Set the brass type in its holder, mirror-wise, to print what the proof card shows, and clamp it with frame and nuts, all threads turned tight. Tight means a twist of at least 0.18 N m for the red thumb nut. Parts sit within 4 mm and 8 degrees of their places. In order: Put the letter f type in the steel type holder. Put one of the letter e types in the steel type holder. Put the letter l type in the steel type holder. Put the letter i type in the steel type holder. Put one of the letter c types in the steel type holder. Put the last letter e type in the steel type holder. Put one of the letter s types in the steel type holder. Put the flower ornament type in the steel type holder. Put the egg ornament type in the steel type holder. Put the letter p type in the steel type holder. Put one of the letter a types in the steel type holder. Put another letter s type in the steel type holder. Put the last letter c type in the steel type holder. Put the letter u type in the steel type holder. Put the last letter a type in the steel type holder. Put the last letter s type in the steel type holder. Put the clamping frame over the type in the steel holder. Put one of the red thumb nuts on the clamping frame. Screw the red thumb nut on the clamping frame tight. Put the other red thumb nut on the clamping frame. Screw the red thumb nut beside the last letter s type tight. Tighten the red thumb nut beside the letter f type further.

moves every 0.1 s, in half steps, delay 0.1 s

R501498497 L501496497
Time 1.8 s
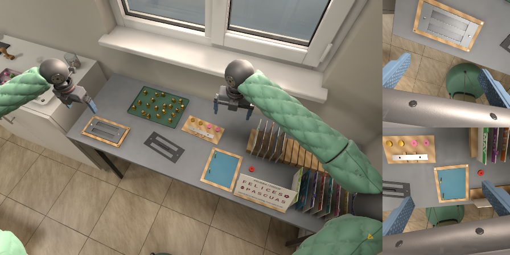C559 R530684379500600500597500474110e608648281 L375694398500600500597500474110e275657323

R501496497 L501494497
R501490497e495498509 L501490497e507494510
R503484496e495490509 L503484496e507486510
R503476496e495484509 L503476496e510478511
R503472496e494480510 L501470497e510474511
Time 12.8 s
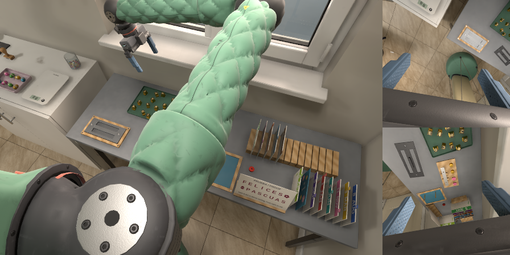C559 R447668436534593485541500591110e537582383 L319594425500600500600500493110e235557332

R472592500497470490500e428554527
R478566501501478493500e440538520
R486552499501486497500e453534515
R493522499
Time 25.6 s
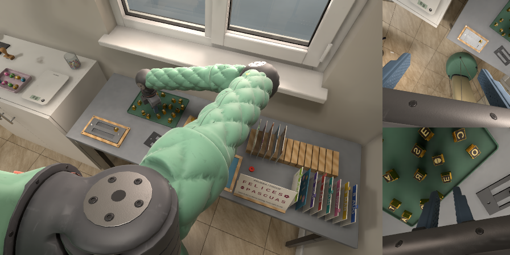C559 R444737426500600499554499416023e544629368 L320594425500600500600500493110e235557332

hold
R502498499501500502500
hold
R501496497500500500500
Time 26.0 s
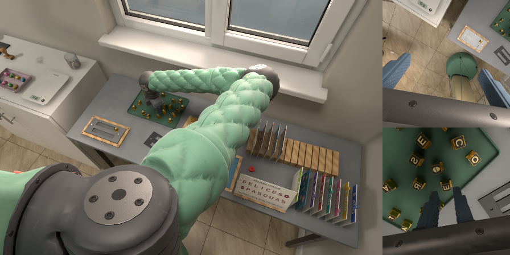C559 R445740426500600500553500415023e544630367 L319594425500600500600500493110e235557332

R501496497
R501500497
R502514499
R501528497e478516506
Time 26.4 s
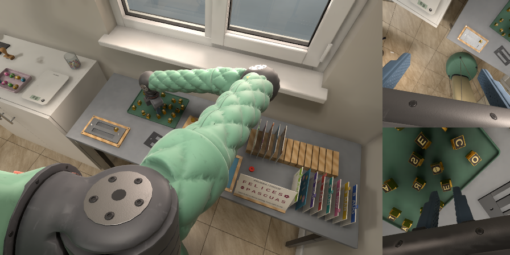C559 R445740426500600500553500415023e544630367 L320594425500600500600500493110e236557332

R502536496e475520505
R501538497e474524503
R502534499e476524502
R502522499
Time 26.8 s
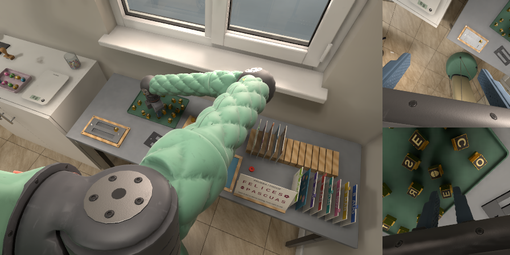C559 R445747426500600500553500415023e541633367 L320594425500600500600500493110e235557332

R502508499
hold
hold
R501498497500500500477
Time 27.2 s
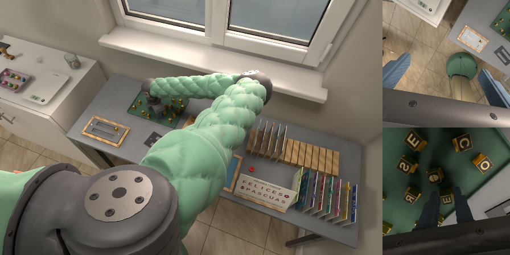C559 R445751426500600500553500415023e540635367 L320594425500600500600500493110e235557332

hold
hold
hold
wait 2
R502474496
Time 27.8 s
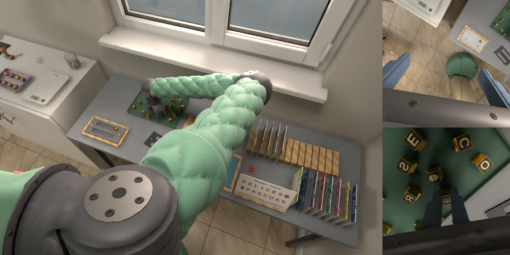C559 R445751426500600500553500415015e540635367 L320594425500600500600500493110e235557332

R501448497500496500500
R502428499500486500500e510464513
R495424496500472500500e505458518
R478434490500460500500e491466521
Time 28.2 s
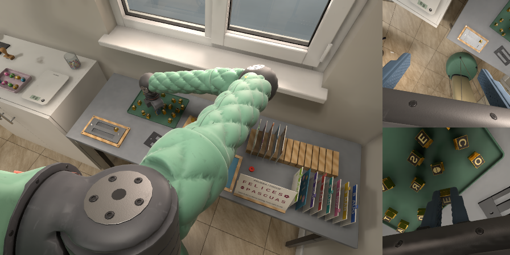C559 R445740426500600500559500419015e543631367 L320594425500600500600500493110e235557332

R456452484500450500500e472476528
R441468481500438500500e457482534
R433478476500432500500e446490535
R430486478500428500500e442492535
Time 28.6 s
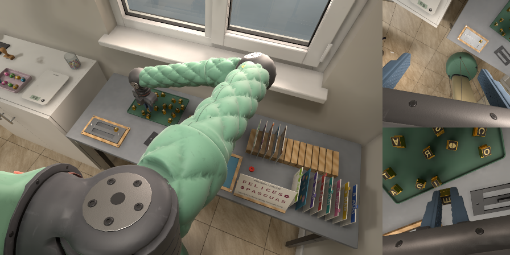C559 R435731423500600500586500449015e540623372 L319594425500600500600500493110e235557332

R434492478498428501500e441492534
R438494476498430501500e440494532
R438494476500428500500e439492530
R436496477500428500500e433496529
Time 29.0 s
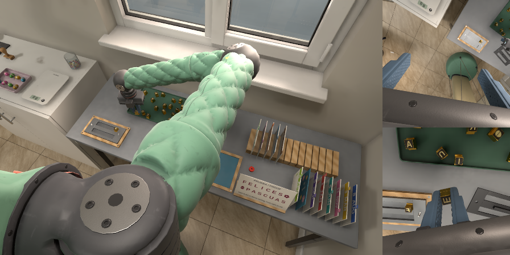C559 R421730419500600500600500500015e530620379 L320594425500600500600500493110e236557332

R434496478500428500500e432496527
R434498478500428500500e432498525
R433500476500426500500e427498525
R431506475500428500500e423502523
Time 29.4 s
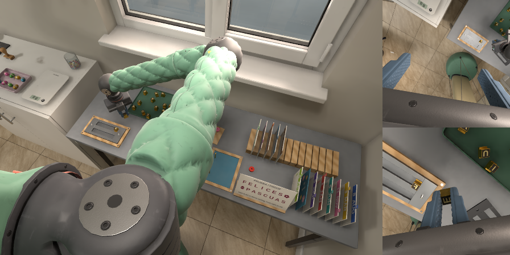C559 R406730414500600500586500552015e517618384 L320594425500600500600500493110e236556332

R429514476501430502500e420506520
R432528477501432502500
R441538478500440500500
R462544485500462500500
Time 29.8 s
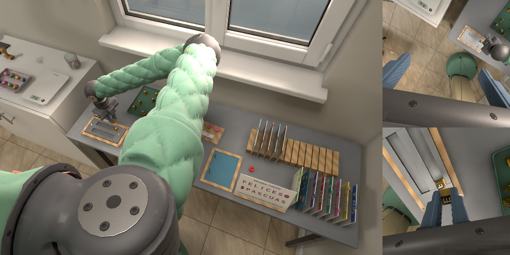C559 R391735410500600500550500587015e502618388 L319594425500600500600500493110e236557332

R481542490500482500500
R495524496
hold
hold
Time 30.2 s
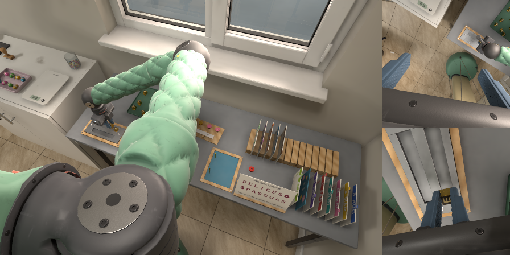C559 R387743408500600500538500593015e495624388 L320594425500600500600500493110e236556332

R502496496
hold
hold
R501502497
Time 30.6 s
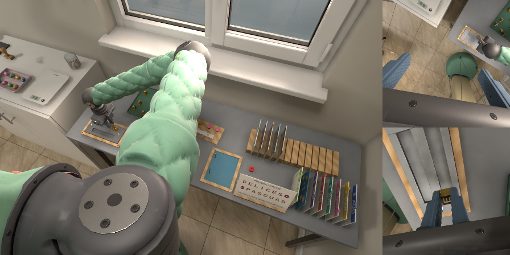C559 R387742408500600500538500592015e495624388 L320594425500600500600500493110e236556332

R501510497
R501516497e482514497
R503520498e482516497
R503518498e484518496
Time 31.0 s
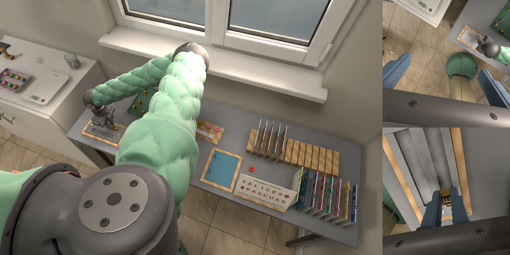C559 R387745408500600500538500592015e494625388 L320594425500600500600500493110e236556332

R502516496e485520495
R503510498e486514496
R505510497
hold
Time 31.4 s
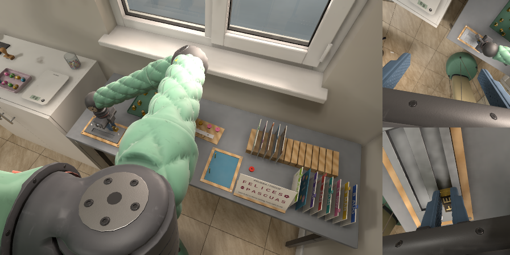C559 R387749408500600500538500592015e493627387 L320594425500600500600500493110e236556332

hold
hold
R501498497500500500510
R501498497500500500508
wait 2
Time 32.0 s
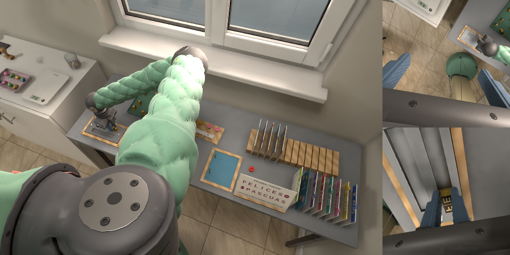C559 R387750408500600500538500592025e493628387 L320594425500600500600500493110e236556332

R501494497
R503474498
R503452498
R506438499501506502500
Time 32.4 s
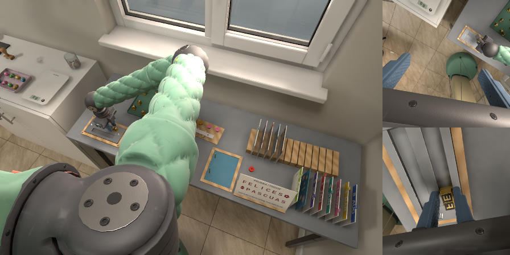C559 R387747408500600500538500592023e494627387 L320594425500600500600500493110e236556332

R513434502500512500500e517468509
R535444510500522500500e530474504
R561458518500532500500e551480496
R591476526500546500500e573490486
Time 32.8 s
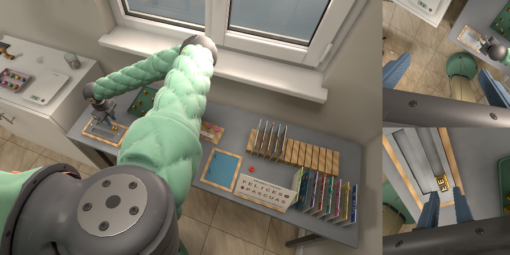C559 R392735409500600500549500587023e500619389 L320594425500600500600500493110e236556332

R611484533500556500500e582498478
R620490537500564500500e587502471
R618494537500568500500e585504468
R614498534500568500500e575508466
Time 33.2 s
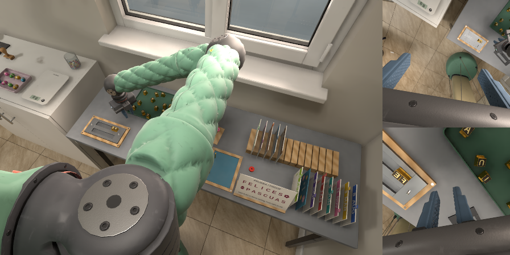C559 R418732418500600500585500553023e525617382 L320594425500600500600500493110e236556332

R611498533500568500500e570510465
R612496535500568500500e565506465
R617500535500568500500e563506464
R616500538500564500500e556504466
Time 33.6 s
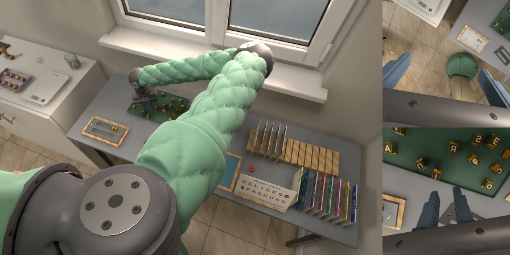C559 R439732425500600500599500512023e538617376 L320594425500600500600500493110e235557332

R620504537500562500500e554504465
R608510533502552499500
R591520526502538499500
R564528519500524500500
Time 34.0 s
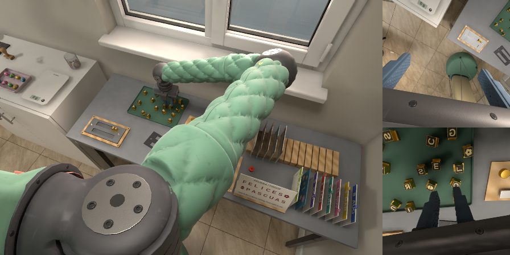C559 R463734433500600500595500470023e552617367 L320594425500600500600500493110e235557332

R537530509500510500500
R515518503
hold
R501498497
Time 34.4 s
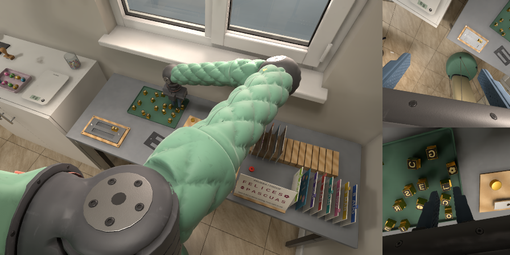C559 R470740435500600500593500462023e554620364 L320594425500600500600500493110e235557331

hold
R501500497
R502514499
R502528499
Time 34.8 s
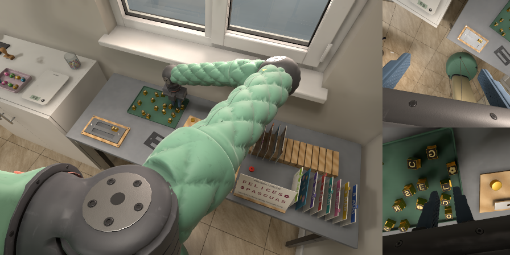C559 R470740435500600500593500463023e554620364 L320594425500600500600500493110e235557332

R501538497e472524511
R501538497
R502532499
R501522497
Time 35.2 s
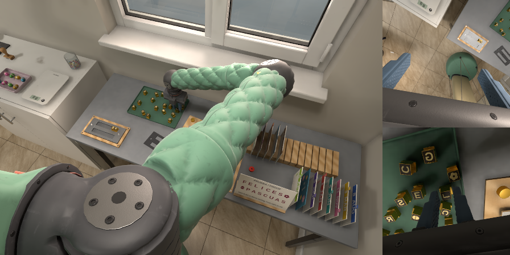C559 R470749435500600500593500463023e551624365 L320594425500600500600500493110e235557332

R501510497
hold
hold
R502496499500500500477
hold
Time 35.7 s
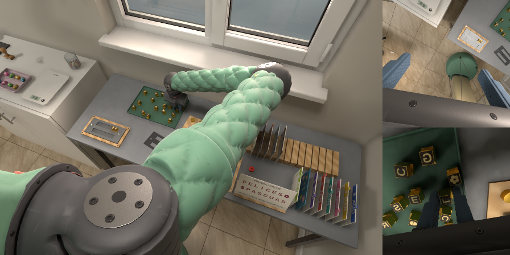C559 R470751435500600500593500463023e550626365 L320594425500600500600500493110e235557332

hold
hold
hold
hold
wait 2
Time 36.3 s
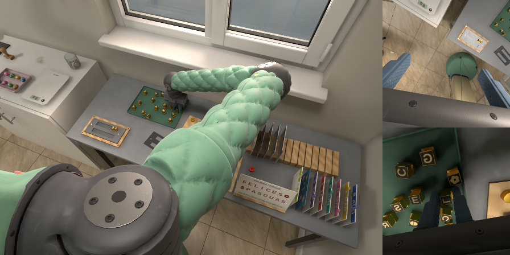C559 R470751435500600500593500463015e550626365 L320594425500600500600500493110e235557332

hold
hold
R501472497
R501446497500498500500
R499426498500492500500e508462509
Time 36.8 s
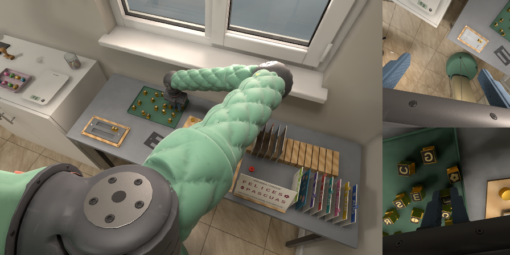C559 R470747435500600500593500463015e551625364 L320594425500600500600500493110e235557332

R492422493500484500500
R465428488500476500500
R434448478500468500500
R403468470500454500500e445496541
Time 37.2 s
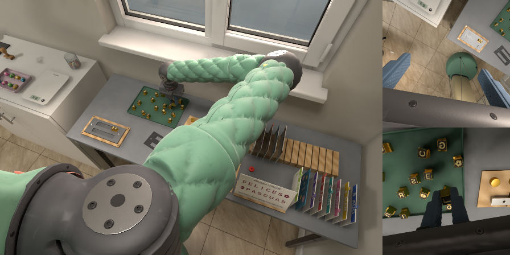C559 R465733434500600500597500476015e554616365 L320594425500600500600500493110e235557331

R385482464500444500500e428502548
R372488460500434500500e413504554
R373496459498432501500e407510551
R375498458498432501500e403508548
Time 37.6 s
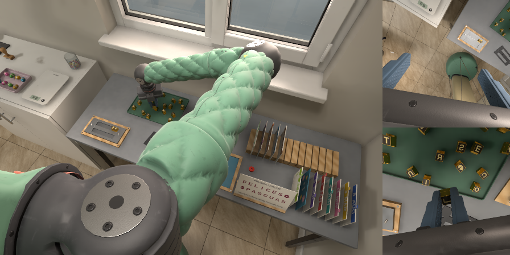C559 R439730426500600500598500520015e542615374 L319594425500600500600500493110e235557332

R376496460500432500500e398510544
R371496459500428500500e391508544
R372498460501430502500e387510539
R374502461501436502500e384514534
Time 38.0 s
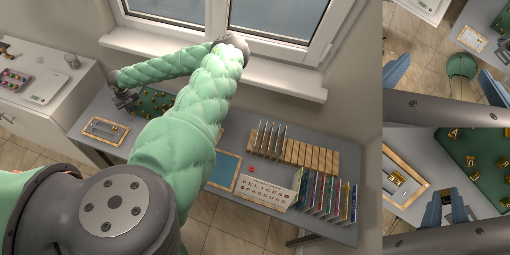C559 R412730418500600500575500566015e522615383 L320594425500600500600500493110e236557332

R381512462500444500500e383522525
R398528466500454500500e393532515
R423540475501466502500e411538505
R453546483501478502500
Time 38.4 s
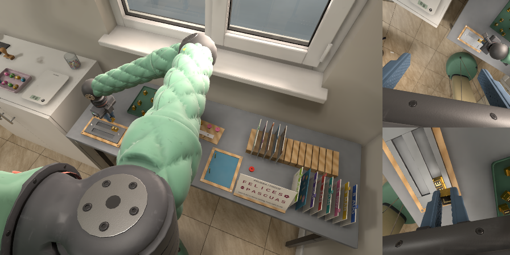C559 R388735411500600500545500589015e500618389 L319594425500600500600500493110e236557332

R478544490500490500500
R495526496500496500500
hold
hold
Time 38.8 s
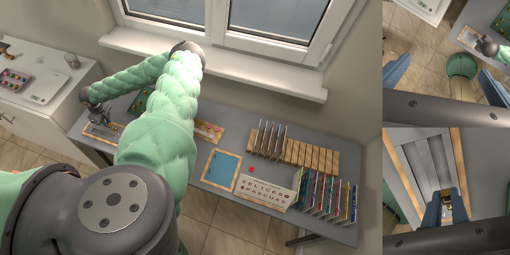C559 R383743410500600500538500593015e491624388 L320594425500600500600500493110e236556332

hold
R501502497
R502510499
R503516498
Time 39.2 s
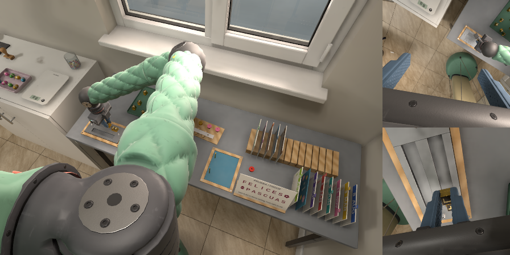C559 R383743409500600500538500593015e491625388 L319594425500600500600500493110e236557332

R503520498
R503518498
R502514496
R504512495
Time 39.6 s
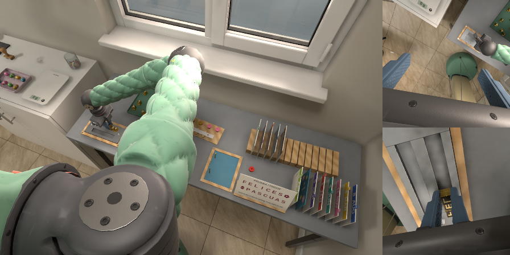C559 R383748410500600500538500593015e490628387 L320594425500600500600500493110e236557332

R504508495
R503502498
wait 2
R503498498500500500510
R503498498500500500508
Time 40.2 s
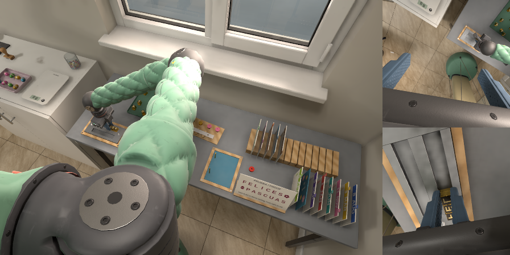C559 R384750409500600500538500593015e490629387 L320594425500600500600500493110e236557332

hold
hold
R501484497e490492503
R501460497
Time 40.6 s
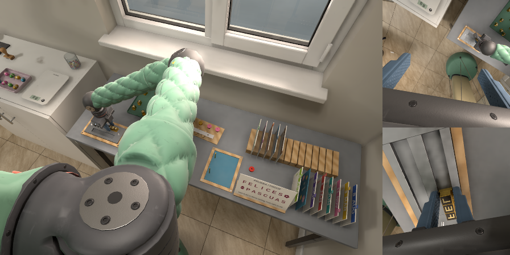C559 R384750409500600500538500593023e490630387 L320594425500600500600500493110e236557332

R502442499
R506438499
R525442507
R550452515500498500500e537468504
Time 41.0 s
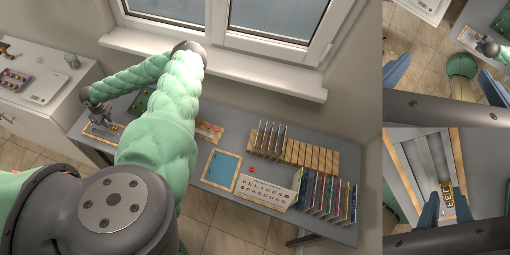C559 R384738410500600500538500593023e495621389 L320594425500600500600500493110e236556332

R579468526500496500500e555472499
R603478536500496500500e569476493
R617490539500496500500e577482486
R626496543500496500500e581482481
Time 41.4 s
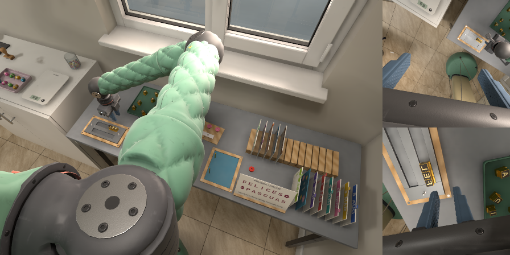C559 R399733415500600500536500593023e507616388 L320594425500600500600500493110e236556332

R619506538500496500500e569494479
R602514534500496500500e553504479
R579524526e532512484
R550530515
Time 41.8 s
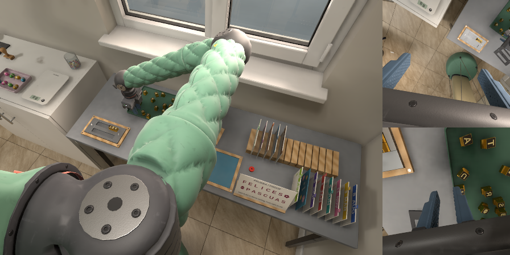C559 R424734424500600500533500594023e524612384 L320594425500600500600500493110e236557332

R525526507
R510512501
hold
hold
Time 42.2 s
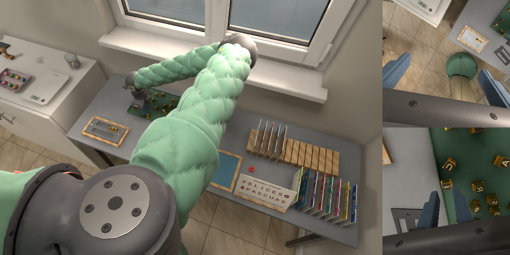C559 R431740426500600500532500595023e527614382 L319594425500600500600500493110e235557332

hold
R501512497500498500500
R500528500
R499540498
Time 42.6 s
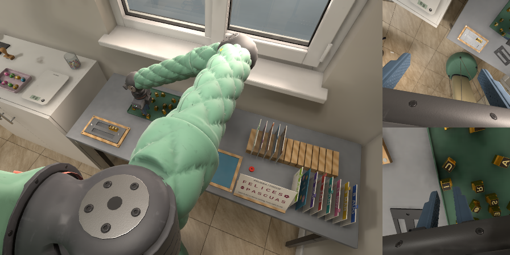C559 R431742426500600500532500595023e526617382 L320594425500600500600500493110e236557332

R499538498
R501532497500498500500e475526500
R502522496e478520501
R502508499e485512502
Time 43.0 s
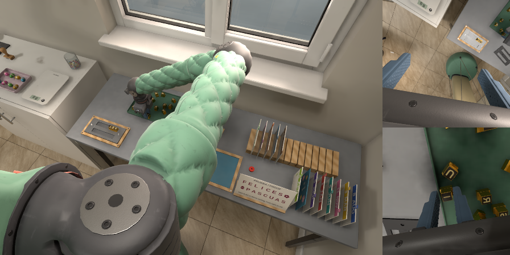C559 R430749426500600499531501595023e524621381 L320594425500600500600500493110e236557332

hold
hold
R503496498500500500477
hold
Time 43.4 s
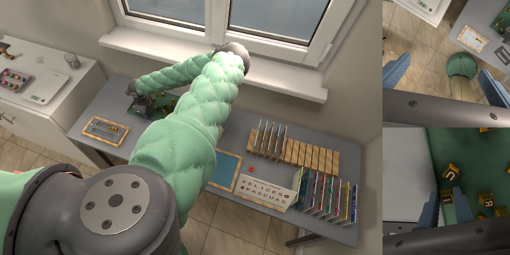C559 R430751427500600500531500595023e523621381 L320594425500600500600500493110e236557332

hold
hold
hold
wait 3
R501474497
